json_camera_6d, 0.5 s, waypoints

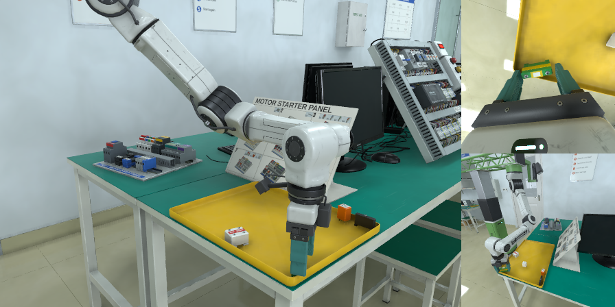R 139 202 705, 0 96 26, 37 -25 90, 67. Base. Camera 418, 0 -96 -26
{"arm": {"position": [0.139, 0.202, 0.705], "rotation": [-0.930, -0.094, 0.356, 0.368, -0.245, 0.897], "gripper": 0.067}, "base": [0.000, 0.000, 0.000]}

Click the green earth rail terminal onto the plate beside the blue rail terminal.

{"arm": {"position": [0.139, 0.203, 0.706], "rotation": [-0.930, -0.094, 0.356, 0.368, -0.245, 0.897], "gripper": 0.017}, "base": [0.000, 0.000, 0.000]}
